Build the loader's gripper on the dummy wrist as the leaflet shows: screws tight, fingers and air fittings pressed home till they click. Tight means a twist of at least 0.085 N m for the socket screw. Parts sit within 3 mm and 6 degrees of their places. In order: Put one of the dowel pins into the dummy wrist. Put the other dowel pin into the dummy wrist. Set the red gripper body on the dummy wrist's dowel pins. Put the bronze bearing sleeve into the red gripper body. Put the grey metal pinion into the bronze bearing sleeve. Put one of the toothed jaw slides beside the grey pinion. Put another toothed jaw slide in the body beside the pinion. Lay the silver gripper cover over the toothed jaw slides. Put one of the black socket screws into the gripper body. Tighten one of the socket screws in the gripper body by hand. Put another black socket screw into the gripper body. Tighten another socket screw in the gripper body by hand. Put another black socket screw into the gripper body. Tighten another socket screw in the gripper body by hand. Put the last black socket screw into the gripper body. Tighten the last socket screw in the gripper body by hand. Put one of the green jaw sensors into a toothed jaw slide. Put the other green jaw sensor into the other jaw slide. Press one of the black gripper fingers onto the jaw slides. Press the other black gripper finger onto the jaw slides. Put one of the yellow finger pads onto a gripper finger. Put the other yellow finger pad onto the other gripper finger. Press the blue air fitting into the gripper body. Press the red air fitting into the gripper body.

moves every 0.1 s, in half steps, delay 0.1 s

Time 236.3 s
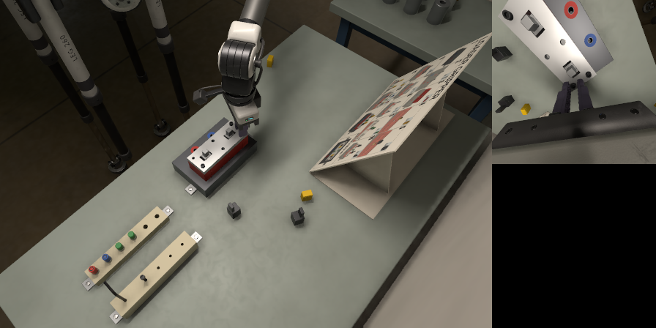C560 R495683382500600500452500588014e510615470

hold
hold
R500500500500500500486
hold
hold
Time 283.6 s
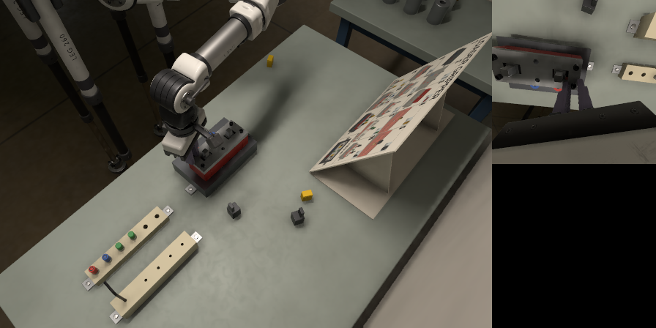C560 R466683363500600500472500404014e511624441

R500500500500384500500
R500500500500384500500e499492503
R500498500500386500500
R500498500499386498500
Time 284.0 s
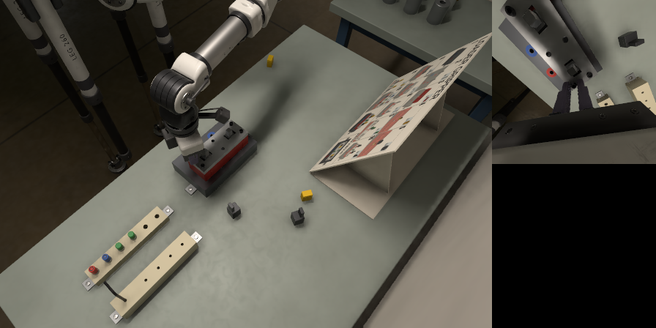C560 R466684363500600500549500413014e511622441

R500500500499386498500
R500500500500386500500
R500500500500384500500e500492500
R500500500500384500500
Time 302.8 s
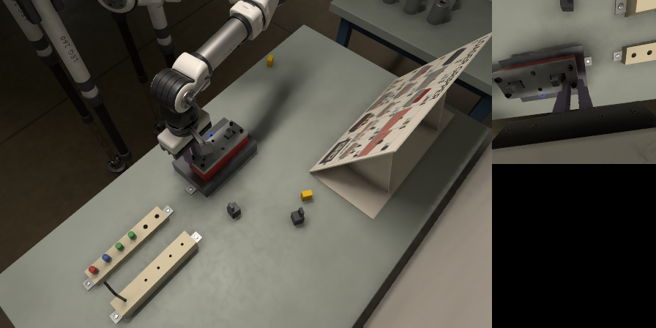C560 R466683363500600500445500417015e511624441

R500500500500386500500e499488503
R501500502500384500500
R500500500500384500500
R500498500500384500500
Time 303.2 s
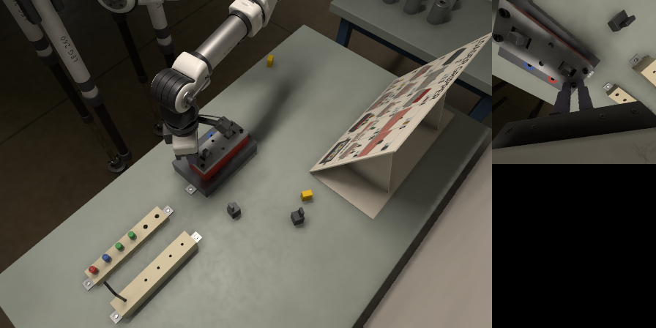C560 R466683363500600500521500402015e511622441

R500498500500386500500
R500500500500386500500e498488501
R500500500499386498500
R500500500499386498500
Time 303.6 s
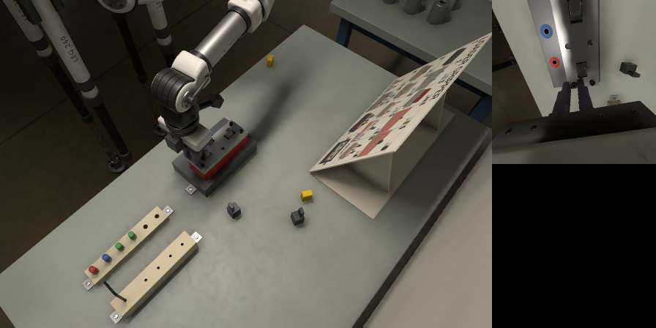C560 R466683363500600500585500447015e510618441

R500500500500386500500
R500500500500384500500
R500500500500384500500
R500500500500386500500
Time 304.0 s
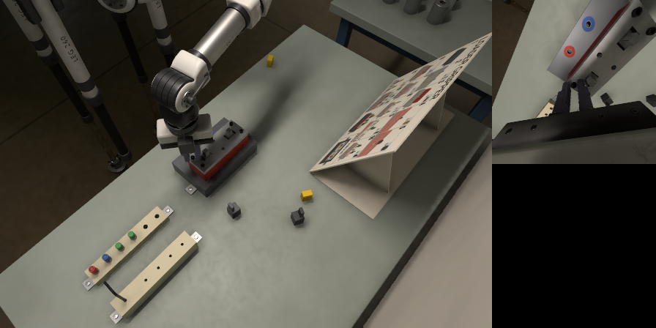C560 R466683363500600500597500523015e510614441

R500500500500386500500
R501500502500384500500
R500500500500384500500e493480497
R500500500500388500500
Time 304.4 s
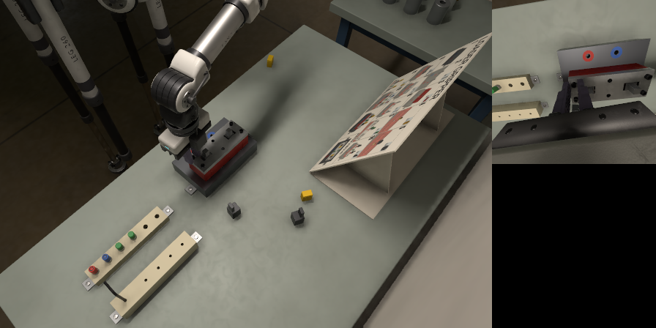C560 R466683363500600500542500591015e508608441

R502500499500406500500
R500498500500428500500
R500498500500460500500
R500500500500484500500
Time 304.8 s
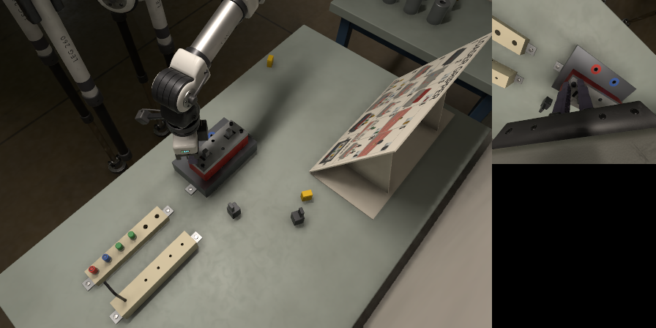C560 R466683363500600500487500599015e507605441

hold
R500500500500500500485
hold
hold
hold
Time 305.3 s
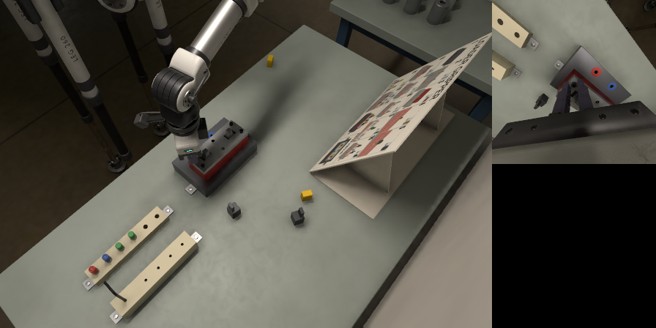C560 R466683363500600500480500598015e507605441

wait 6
R500502500
hold
hold
R500502500500508500500
R500502500500516500500
R500502500500520500500
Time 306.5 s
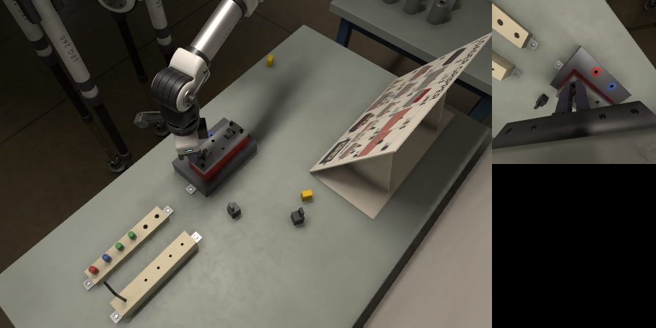C560 R466683363500600500482500598008e507605441

R500502500500520500500
R500502500500520500500
R500502500500520500500
R500502500500520500500
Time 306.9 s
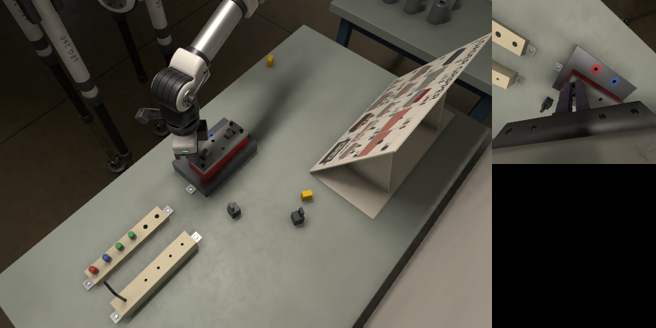C560 R466683363500600500497500600008e507606441

R500502500500520500500
R500502500500520500500
R500502500500520500500
R500502500500520500500
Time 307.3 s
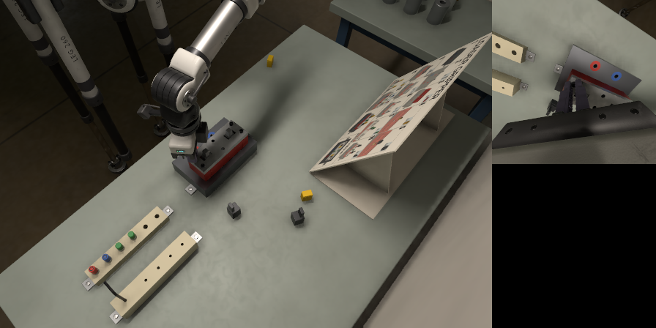C560 R466683363500600500511500599008e508607441

R500500500500500500500
hold
hold
hold
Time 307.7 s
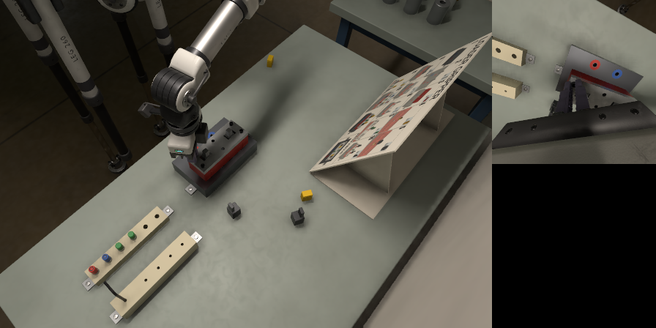C560 R466683363500600500513500599008e508606441

hold
R500500500500500500510
R500500500500500500507
hold
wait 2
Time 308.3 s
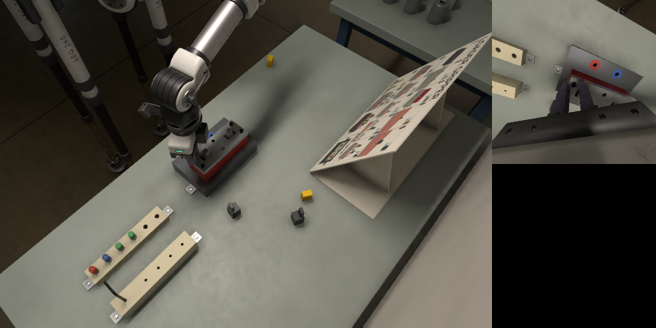C560 R466683363500600500513500599018e508606441

hold
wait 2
R500484500
R499468498500500500514
R497458495500504500500
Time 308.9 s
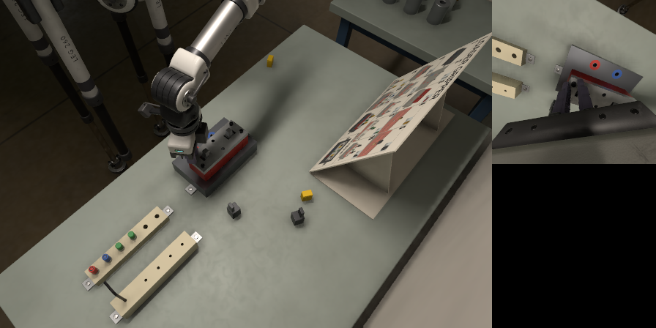C560 R466682363500600500513500599015e508606441

R493460488500512500500
R482474478500526500500
R472492466500540500500
R461508451502554499500
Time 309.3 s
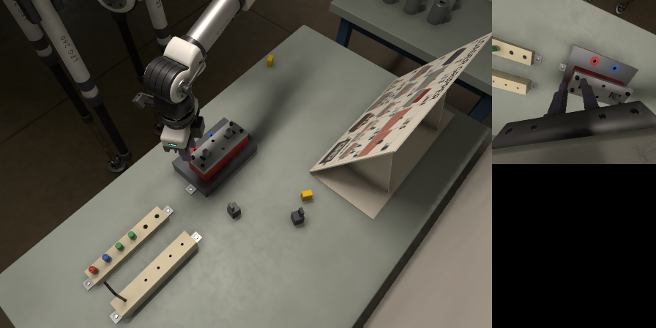C560 R464675360500600500525500597029e506604437

R454516441502564499500
R451518436500570500500
R448518435498572501500
R448518435500572500500
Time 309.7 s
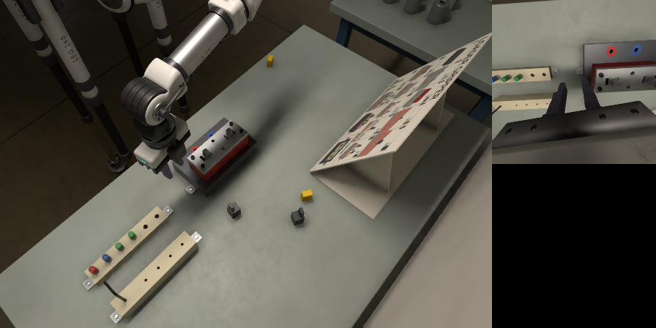C560 R456677349500600500559500581029e504608425

R450520437500572500500
R450520437500572500500
R451518436498570501500
R451518436498570501500
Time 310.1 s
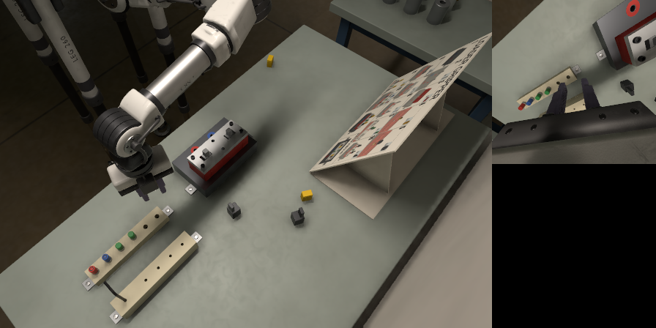C560 R445681335500600501593500536029e496615406

R453518439500566500500
R460516450499558498500
R468512459499548498500
R477508470498536501500
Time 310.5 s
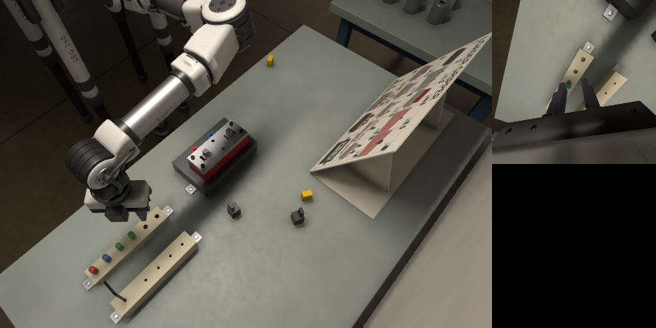C560 R436684325500600501600500497029e490618397

R485504479498524501500
R491502489
R495500496500504500500
hold
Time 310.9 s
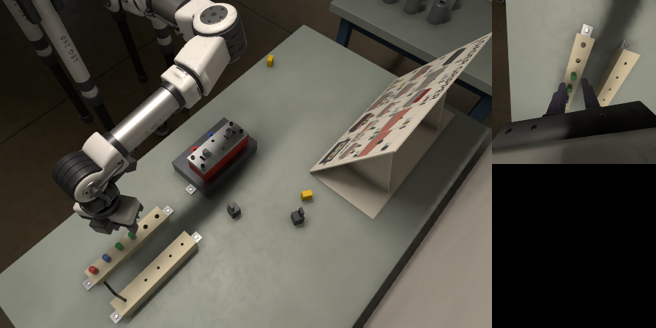C560 R433685320500600500598500479029e486620392

hold
hold
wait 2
R502516499e501500497
R502532499
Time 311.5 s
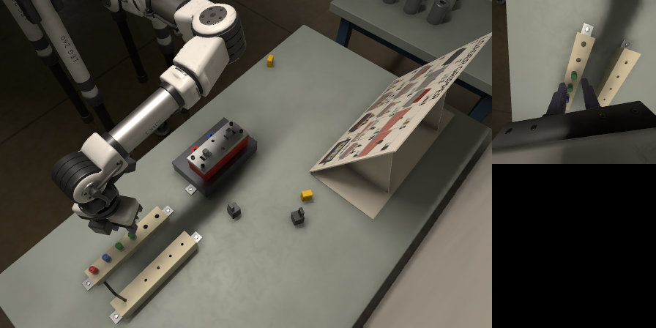C560 R433686320500600500598500478029e486620392

R500546500
R499550498
R500542500
R500532500
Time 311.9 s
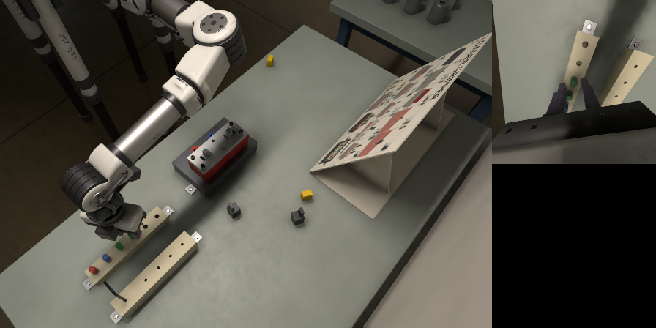C560 R433695320500600500598500478029e486624391

R500518500
hold
hold
R500498500500500500471
hold
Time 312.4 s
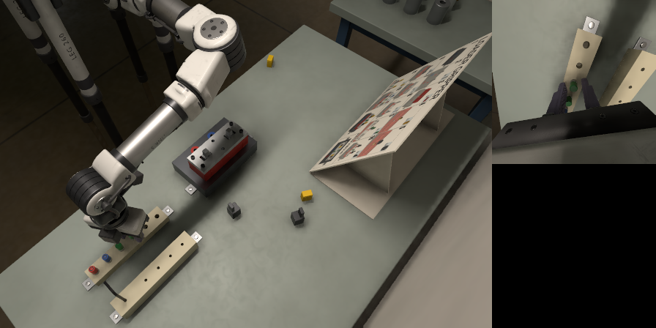C560 R433698320500600500598500478029e486625391

R500500500
hold
hold
hold
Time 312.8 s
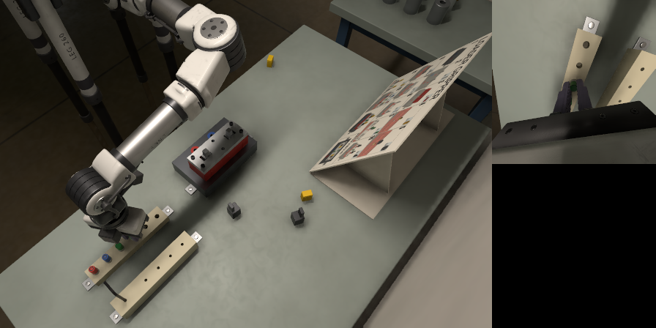C560 R433698320500600500598500478013e486625391

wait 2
R501488502
R502474503500504500500
R511466510500512500500
R521468520500524500500
R534468533500538500500
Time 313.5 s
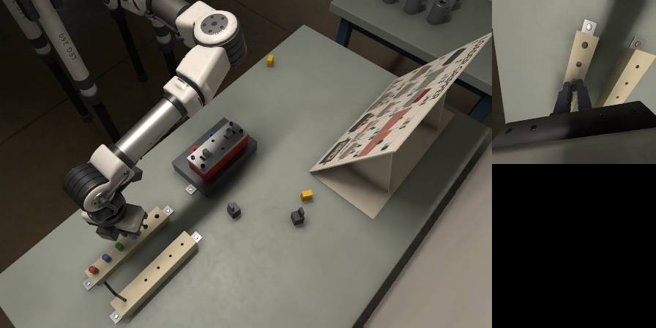C560 R433694320500600500597500475013e487623392

R543468544500552500500
R553466552502562499500
R557466554503568501500
R559466558503570501500
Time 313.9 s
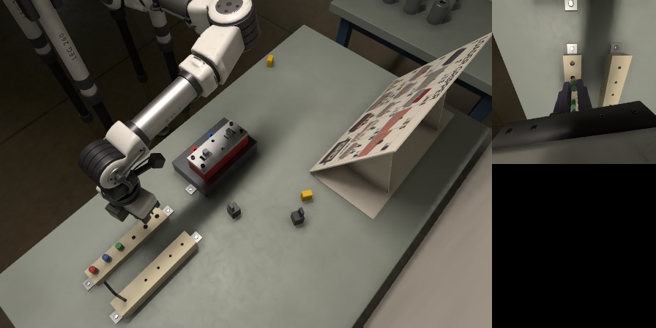C560 R442687328500600499583499445013e494619401

R559466558501570502500
R559464558500570500500
R557464559502570499500
R556464557502570499500
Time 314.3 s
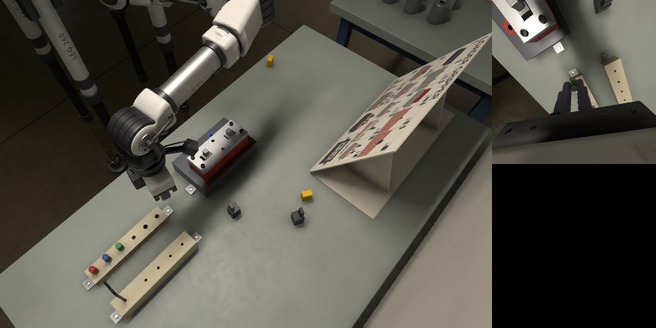C560 R454680340500600499547499412013e503617416

R559466558503570501500e526500573
R559466558501570502500e523508572
R559466558501570502500
R558464556502570499500
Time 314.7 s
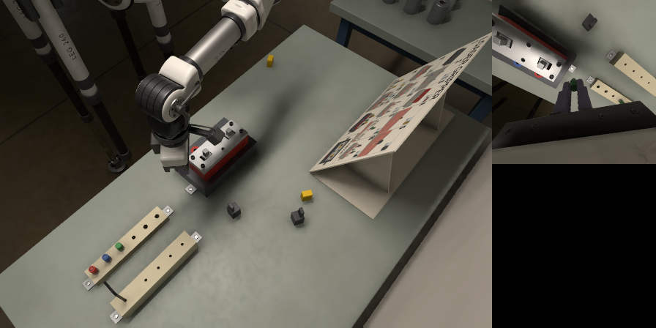C560 R467672353500600500494500400013e509616435

R557466554502568499500
R553470552502564499500
R547478546501556502500
R536494536500544500500
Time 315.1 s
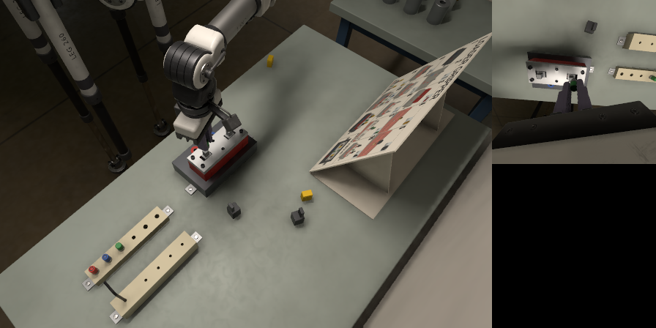C560 R477666363500600500455500411013e511616446

R527512528500534500500
R518532517502522499500
R511544510502512499500
R505542504
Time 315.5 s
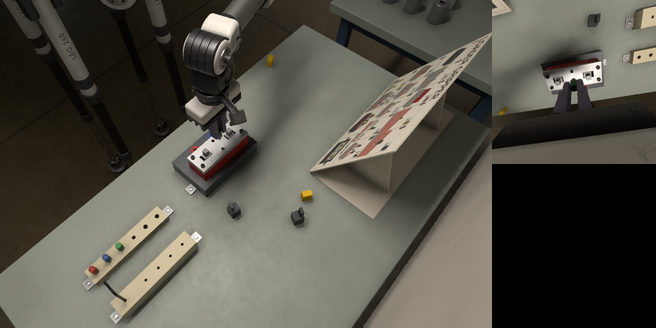C560 R483668369500600500434500425013e512620454

R501534502500502500500
hold
R497508499
R500500500
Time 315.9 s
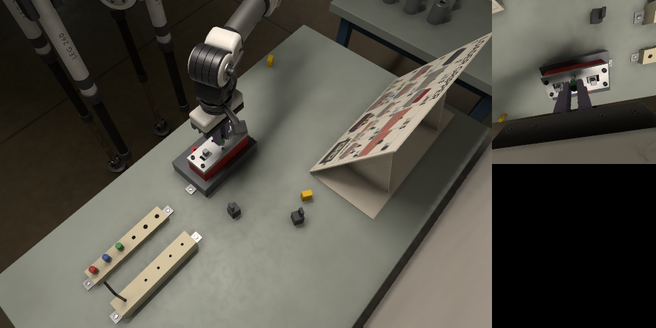C560 R484675369500600500432500427013e512623454

R500500500
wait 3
R500502500
R502506499498500501500
R502510499
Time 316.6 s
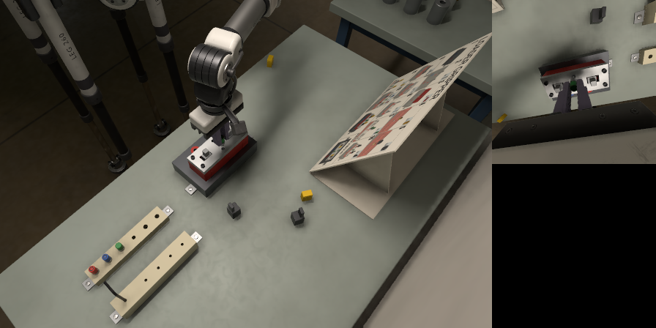C560 R484675369500600500432500427013e513623454

R502512499498500501500
R502512499
R502512499
R500512500
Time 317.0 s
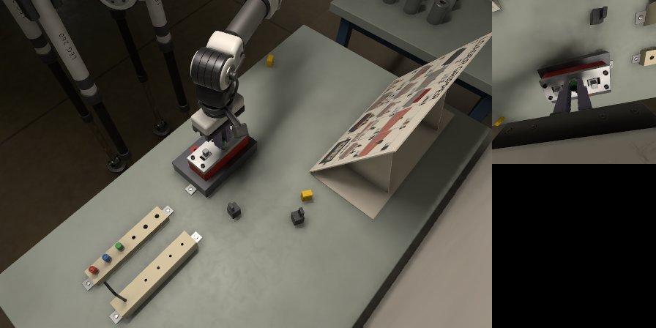C560 R484678369499600499432499427013e513625455

R500512500
R500512500
R500514500
R502518499
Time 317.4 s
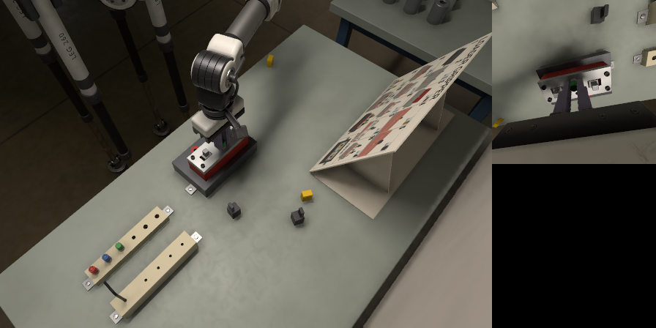C560 R484679369499600499432499427013e513626455

R502514499
R502508499
R502506499
hold
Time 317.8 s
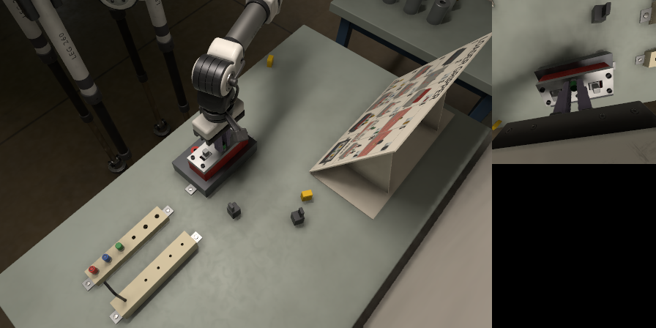C560 R484681369499600499432499427013e513627455

hold
R502500499
hold
hold
hold
R500500500
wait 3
